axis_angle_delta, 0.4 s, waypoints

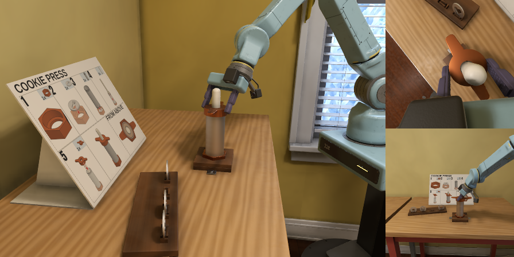R 633 128 1021, 45 34 -83, 62 -78 1, 61. Base. Camera 918 922 1256, -23 -92 -33, -97 24 0

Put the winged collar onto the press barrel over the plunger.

position: 0.6 0.4 -0.3; rotation: 0.00 0.01 -1.00 15.2; gripper: 5.2
base: 0.0 0.0 0.0
